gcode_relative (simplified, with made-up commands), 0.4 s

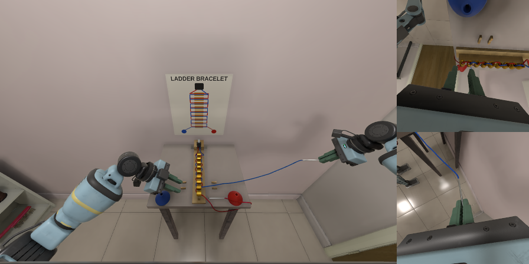R 509 -554 148, 24 24 -94, 95 -26 18, 3. L 405 83 110, 0 -70 -71, 98 -13 12, 25. Base. Head 0 40. Camera 138 0 620, 77 0 -64, 0 -100 0

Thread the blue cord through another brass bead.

T1 G91 G1 X0.6 Y-3.5 Z0.4 A0.0 B0.0 C0.0 S0.4
